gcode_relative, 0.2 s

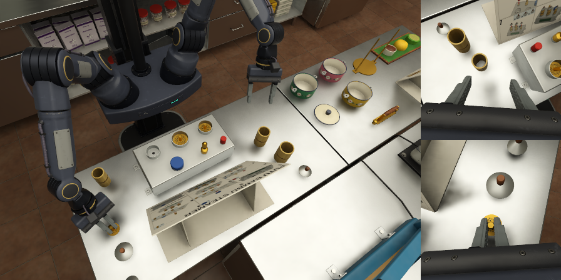R 567 -370 31, 45 17 -88, 34 -94 0, 11. L 464 273 196, 39 -23 -89, -50 -86 0, 69. Base. Camera 861 -230 918, -41 31 -86, 52 85 6

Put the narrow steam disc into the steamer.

T1 G91 G1 X-13.9 Y11.1 Z28.2 A-0.5 B0.6 C3.0 S0.0
